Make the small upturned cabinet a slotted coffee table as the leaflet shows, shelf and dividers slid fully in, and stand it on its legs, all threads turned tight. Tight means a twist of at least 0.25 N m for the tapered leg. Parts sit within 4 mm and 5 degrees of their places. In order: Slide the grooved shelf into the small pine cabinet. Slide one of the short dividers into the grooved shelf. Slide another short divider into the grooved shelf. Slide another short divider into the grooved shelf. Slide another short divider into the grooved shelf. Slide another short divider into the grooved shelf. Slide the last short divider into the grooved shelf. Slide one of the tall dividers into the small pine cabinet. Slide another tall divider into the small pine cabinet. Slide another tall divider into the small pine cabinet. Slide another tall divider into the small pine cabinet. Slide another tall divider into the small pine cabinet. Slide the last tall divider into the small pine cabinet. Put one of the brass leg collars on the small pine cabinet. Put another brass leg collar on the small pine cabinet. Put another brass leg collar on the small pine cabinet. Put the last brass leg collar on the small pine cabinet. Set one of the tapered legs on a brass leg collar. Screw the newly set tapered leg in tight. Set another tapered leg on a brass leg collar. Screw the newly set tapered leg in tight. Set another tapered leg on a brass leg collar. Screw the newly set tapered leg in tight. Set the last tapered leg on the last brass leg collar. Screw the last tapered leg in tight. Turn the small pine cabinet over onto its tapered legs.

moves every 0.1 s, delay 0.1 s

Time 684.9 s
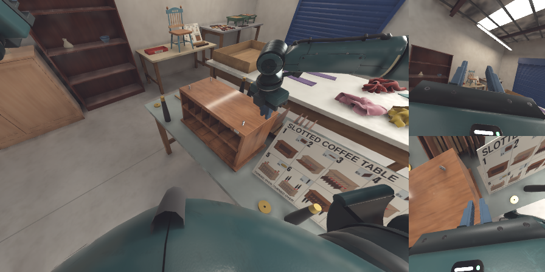C547 R562582352527595515549501413013e609520300 L414492340492454588600500509042e369544242 E489547

R547506520501496499500
R548506520501496499500e516505484
R548506520500496499500
R548506521500496499500
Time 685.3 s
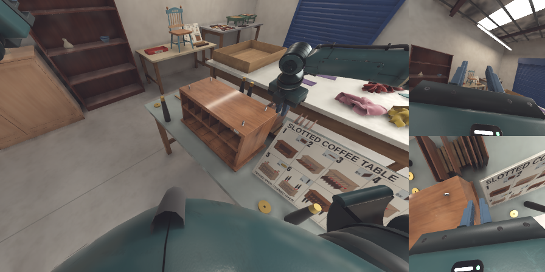C547 R582585361527595518554501416013e615523294 L414492340492454588600500509042e369544242 E489547

R549507520501496500500
R548508520501496500500
R546513520501496499500
R543520519501496499500e500506502
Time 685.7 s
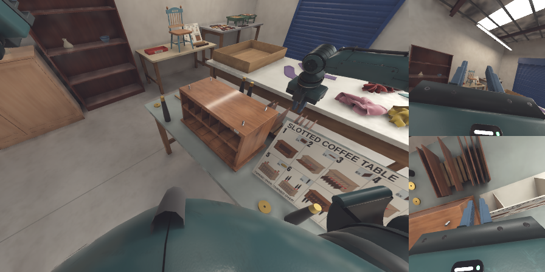C547 R603588370526595520559501419013e619527291 L414492340492454588600500509042e369544242 E489547

R539527517501497499500
R535534515501497500500
R529541513500497500500
R524545511
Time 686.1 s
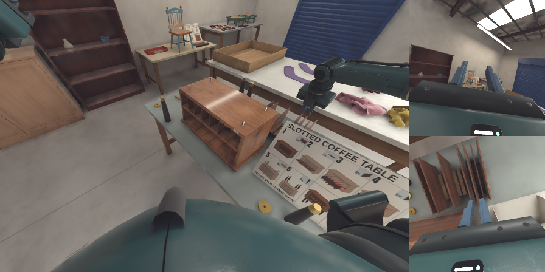C547 R621601377526594521562501422013e617532294 L414492340492454588600500509042e369544242 E489547

R519545510501498500500
R516543508501498500500
R511533506e489515511
R507522505501499500500e491509509
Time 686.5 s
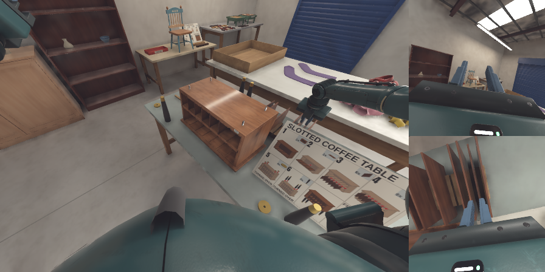C547 R629620380526594522564501424013e612540299 L414492340492454588600500509042e369544242 E489547

R503511503
hold
R500501500
hold
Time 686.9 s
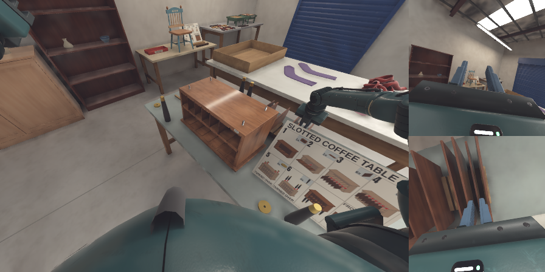C547 R631624381526594523565501424013e611541301 L414492340492454588600500509042e369544242 E489547

hold
hold
R501503499502500502500
R503508497505500504500
R504516497504500504500
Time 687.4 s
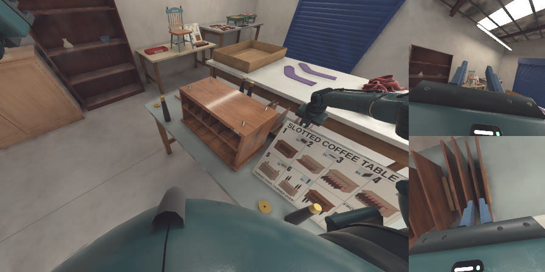C547 R632625381523594526565506424013e613542299 L414492340492454588600500509042e369544242 E489547

R501523499502500503500
R499526501501500501500
R498526502
R499522501
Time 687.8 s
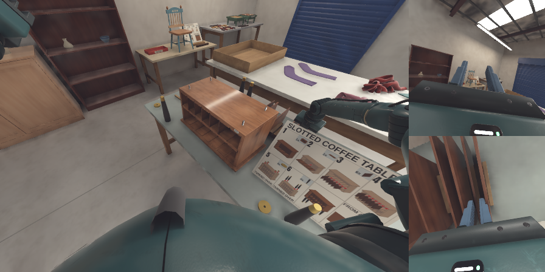C547 R632635381521594528565509424013e610548300 L414492340492454588600500509042e369544242 E489547

R499518501
R500524499
R501528498
R501529498
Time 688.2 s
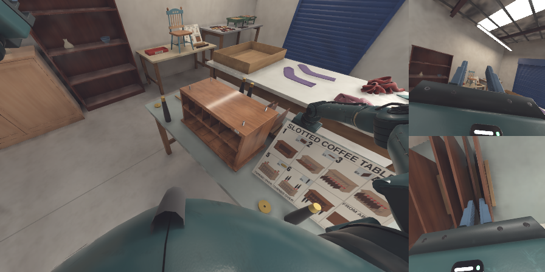C547 R632636383522593529564508424013e609551303 L414492340492453588600499509042e370545243 E489547

R501529497500500501487
hold
hold
R500528499
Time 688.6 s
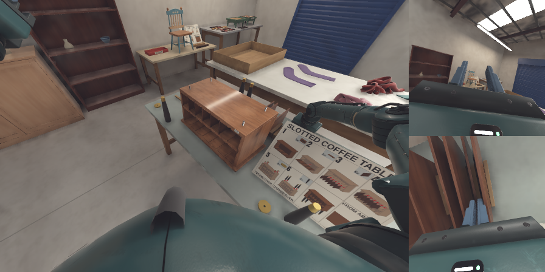C547 R633636383522593528564508424005e609550304 L414492340492453588600499509042e370545244 E489547

hold
hold
hold
R500526498500499502510
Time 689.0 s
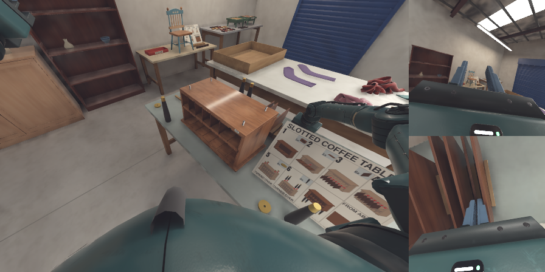C547 R632636383522593529564508424005e609551304 L414492340492453588600499509042e370545244 E489547

R500524498500498502508
hold
R502524497500499501500
R502524497
